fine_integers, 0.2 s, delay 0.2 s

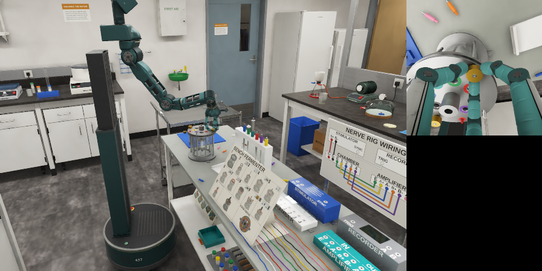R 547 -91 207, 0 0 -100, -45 -89 0, 23, tips 0 -20 152, 17 10 153, -17 10 153. Base. Camera 252 -1790 875, 12 92 -38, 99 -14 -2
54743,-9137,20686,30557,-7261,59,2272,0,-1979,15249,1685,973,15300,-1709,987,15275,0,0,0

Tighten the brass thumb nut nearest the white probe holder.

54712,-9103,20649,30527,-7385,24,299,0,540,13825,-1348,-804,12993,1382,-824,13057,-12,0,1
